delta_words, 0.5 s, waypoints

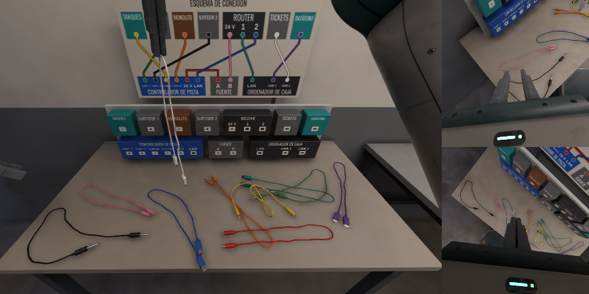R -131 61 435, -14 97 22, 84 0 54, 2. L -553 348 362, 33 82 47, 83 0 -56, 29. Base. Head 0 36. Camera 590, 0 59 81, 100 0 0

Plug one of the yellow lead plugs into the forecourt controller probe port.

R right 0 close 2 L left 1 B500500500
